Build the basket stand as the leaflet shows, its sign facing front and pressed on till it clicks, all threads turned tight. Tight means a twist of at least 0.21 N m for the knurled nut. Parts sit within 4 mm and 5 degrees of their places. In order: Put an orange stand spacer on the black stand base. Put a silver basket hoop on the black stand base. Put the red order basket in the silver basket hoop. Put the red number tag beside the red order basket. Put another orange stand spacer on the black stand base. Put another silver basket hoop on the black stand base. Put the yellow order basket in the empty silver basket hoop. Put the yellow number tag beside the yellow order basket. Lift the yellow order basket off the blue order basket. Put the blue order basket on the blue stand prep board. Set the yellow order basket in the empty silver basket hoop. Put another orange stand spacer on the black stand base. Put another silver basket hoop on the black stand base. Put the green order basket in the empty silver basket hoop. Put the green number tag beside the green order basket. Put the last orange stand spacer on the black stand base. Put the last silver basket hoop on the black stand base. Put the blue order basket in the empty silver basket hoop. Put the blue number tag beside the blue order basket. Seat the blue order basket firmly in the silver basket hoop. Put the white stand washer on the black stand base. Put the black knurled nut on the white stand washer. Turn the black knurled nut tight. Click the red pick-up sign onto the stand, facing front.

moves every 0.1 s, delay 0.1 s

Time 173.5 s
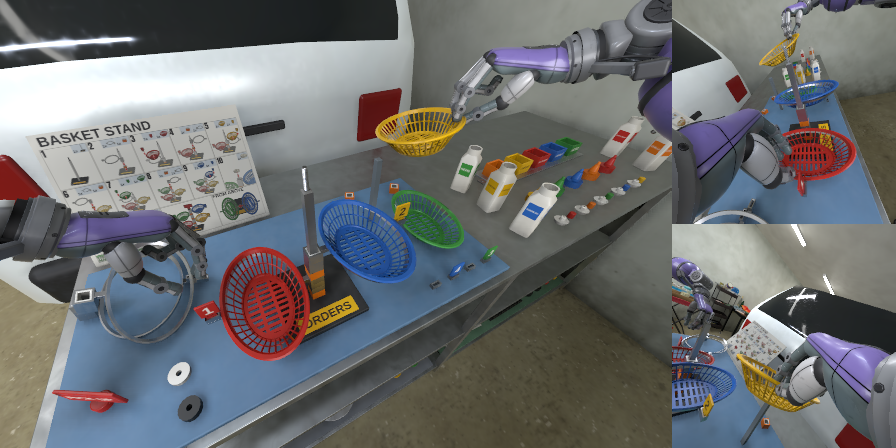C544 R550539357452587511421452537000t516542623i525553625m510554625r489543555e605533278 L444573301526596489436509424019t515470624i524436625m506436625r490460566e373535229 E489544

L531495529504517503500
Rt503524488m495484490 L531494528504518503500
R501500499501500500500 L530494526504518503500
R501500500 L530495526503518503500e529497542
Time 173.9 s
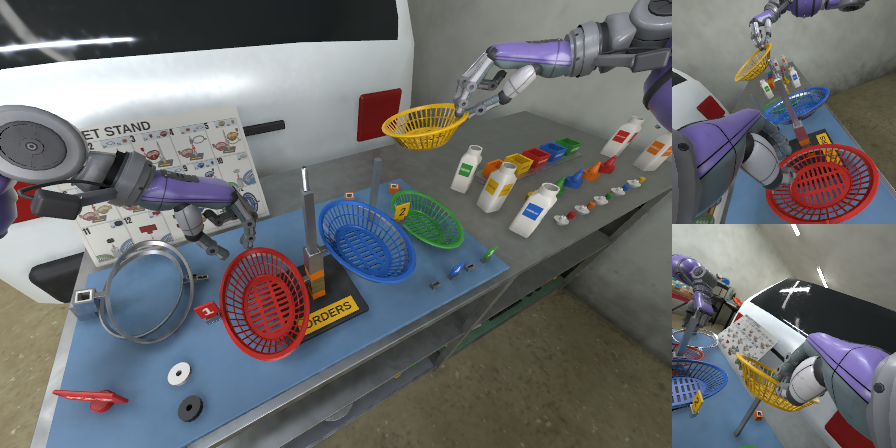C544 R552539360454588513422453541000t516542623i525553625m509554625r489543555e605532278 L458571314518598489418509444020t515471624i524435625m506435625r490460566e382537251 E489544

L529495526503518503500
L529495526503518504500
L529495526503518504500
L529494526503519503500
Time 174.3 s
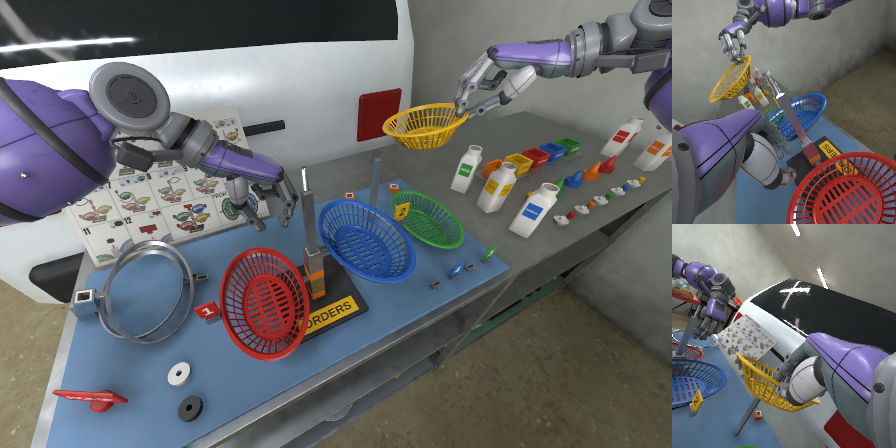C544 R552539360454588514422453541000t516542623i525553625m509554625r489543555e605532278 L469569324511599489406507466020t515471624i524435625m506435625r490460566e397536270 E489544

L529494526504519503500
L529494526504518503500
L528497524503517503500
L520507516502512502500
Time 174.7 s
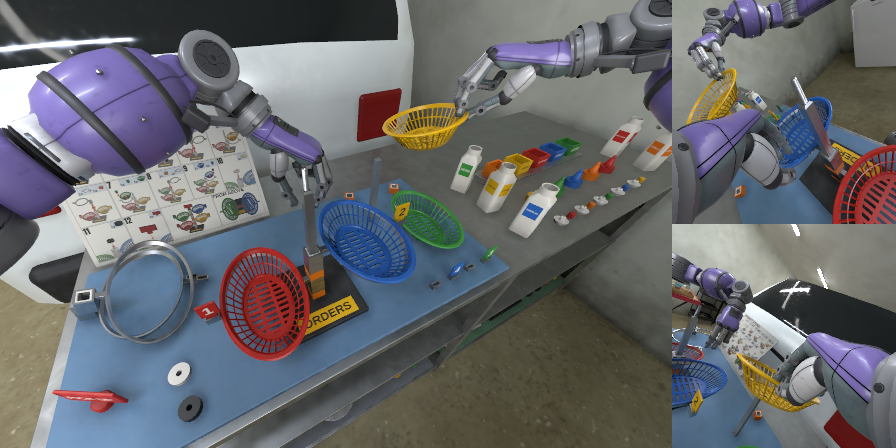C544 R552539360454588514422453541000t516542623i525553625m509554625r489543555e605532278 L483566337503600492400503498020t515471624i524435625m506435625r490460566e418533284 E489544

Rt504524488m496483489 L511517508502506502500
L502514504501502501500
L500505501
Rm500485491 L500500500501500500500
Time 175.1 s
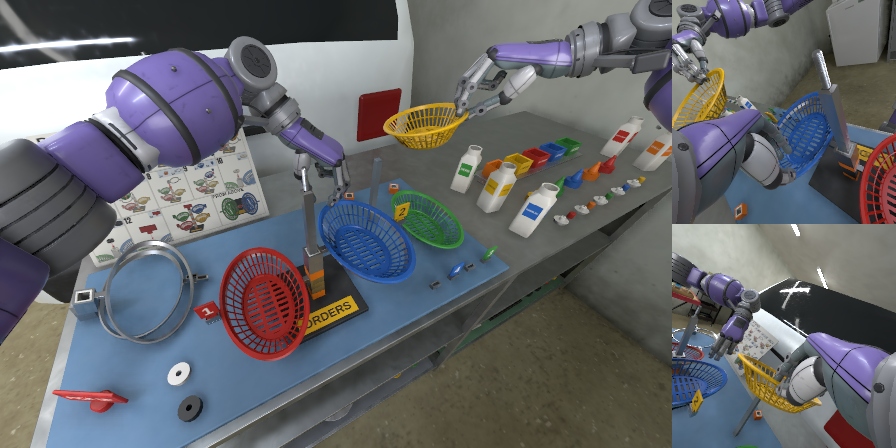C544 R552539360454588514422453541000t515542623i525553625m505554625r489543555e605532278 L489571342500600494401500510020t515471624i524435625m506435625r490460566e430533288 E489544

L500500500
hold
L500499499500499500500e497495500
Rm502487492 L501490495499496500500
